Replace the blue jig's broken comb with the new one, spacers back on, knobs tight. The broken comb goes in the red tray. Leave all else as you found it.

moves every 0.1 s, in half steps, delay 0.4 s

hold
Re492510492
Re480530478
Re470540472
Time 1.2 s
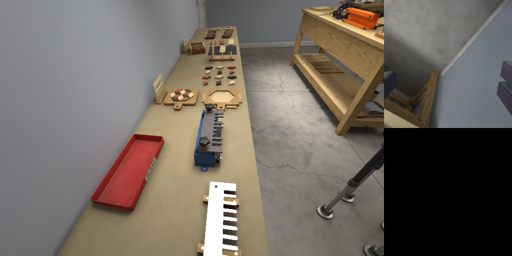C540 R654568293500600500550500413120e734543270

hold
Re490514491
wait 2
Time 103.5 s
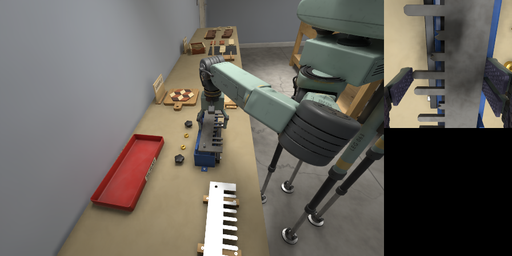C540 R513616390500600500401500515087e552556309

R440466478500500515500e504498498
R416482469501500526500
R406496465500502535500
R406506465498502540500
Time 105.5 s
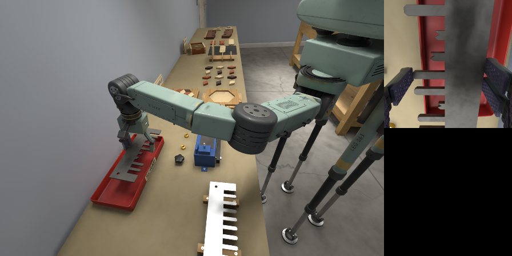C540 R439616363493600500402493519087e527567328

hold
hold
hold
R494520501
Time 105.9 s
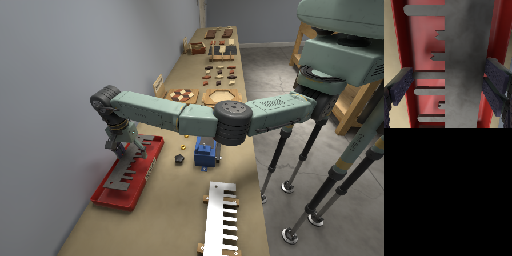C540 R433623361500600500402500519087e520571337

R489544500500502500500
R491560500
R497552499
R502536499
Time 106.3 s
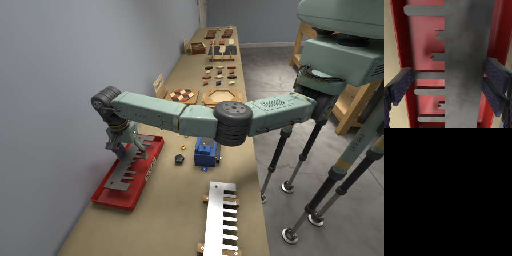C540 R433623361500600500402500519087e520571337

R500522500
R500510500
R500502500
hold
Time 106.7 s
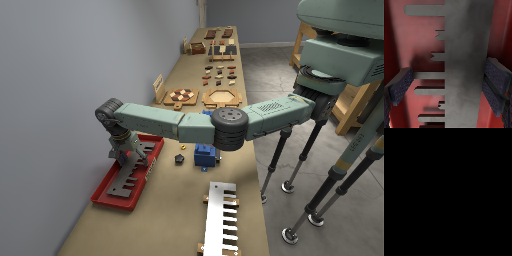C540 R432634361500600500402500520087e519576338

hold
R500502500500500500511
hold
hold
hold
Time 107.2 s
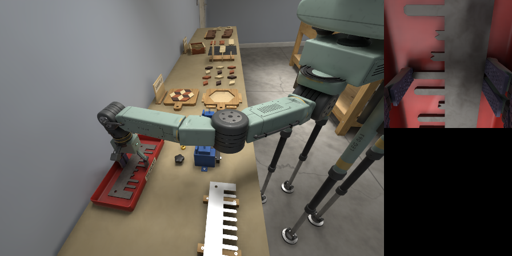C540 R432637361500600500402500520087e519578337

R500496500
R500478500
R500458500
R500446500
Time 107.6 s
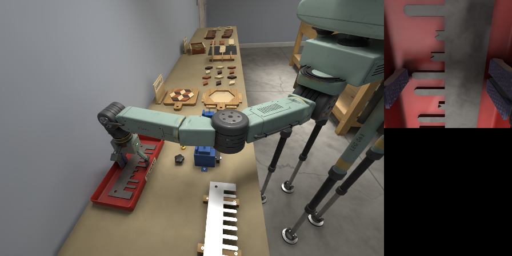C540 R432637361500600500402500520099e519578337

R504446498500500500507
R519448487498500505500
R539452470498500514500
R562460451495498524500
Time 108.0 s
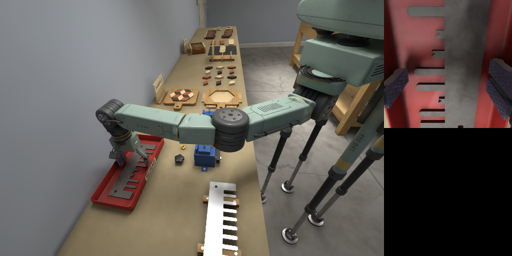C540 R432633361500600500402500520098e519576337

R577474442494498531500e613482374
R580486443492498536500e623490383
R576494445489500535500e624488404
R582496442488500532500e625488421
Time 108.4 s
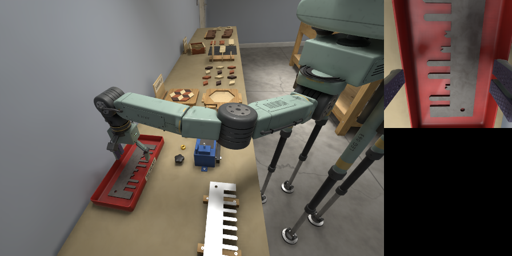C540 R435622358495600499402496520105e524569331

R589498439490498526500
R593500433490496517500
R591504434492496506500
R594506435495496493500
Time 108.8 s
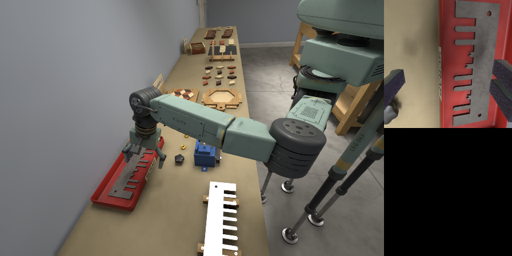C540 R451618346471595493406473520105e548566308

R596506434497496484500
R592508436503496472500
R591510438509498466500
R589510439514498463500
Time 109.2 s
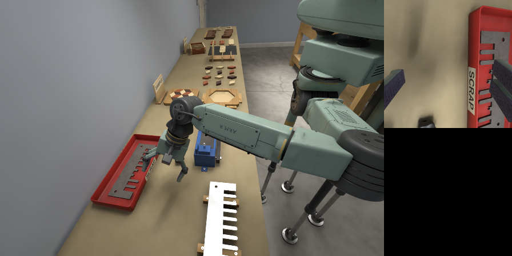C540 R469618333458590485410461521105e572565296

R584508443517498464500
R584510443518498466500
R584510443516500471500
R570510452513500479500
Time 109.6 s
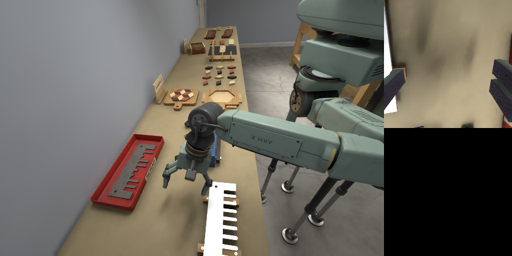C540 R488620320473595486405475518105e588563293

R552506464508500488500
R529504481
R510502493501500497500
hold
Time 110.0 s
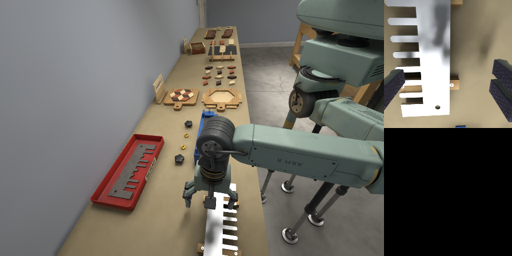C540 R506621308494600496401495516105e598564292

hold
R498514501
R497530503
R495542504
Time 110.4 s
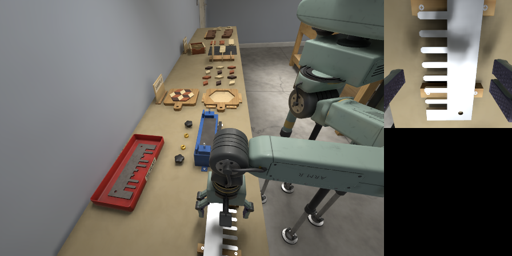C540 R513622304499600500401499516105e603565292

R497540503
R498538501
R500532500
R500520500
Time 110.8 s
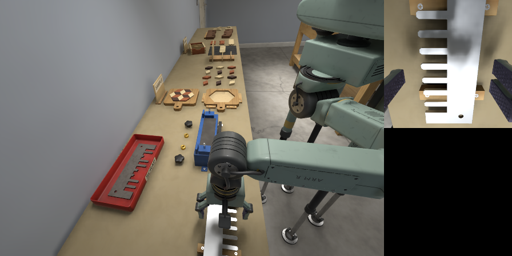C540 R513625304500600500401500516105e602567292

hold
hold
R500500500500500500460
R500500500500500500460
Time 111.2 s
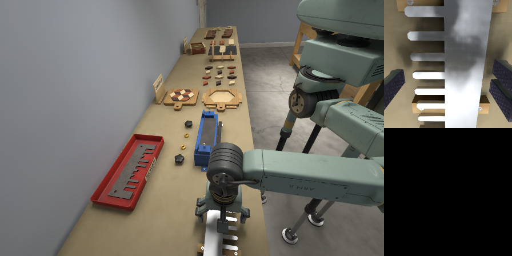C540 R512633304500600500401500516105e601570291

R500500500500500500460
R500500500500500500460
R500500500500500500460
R500500500500500500490
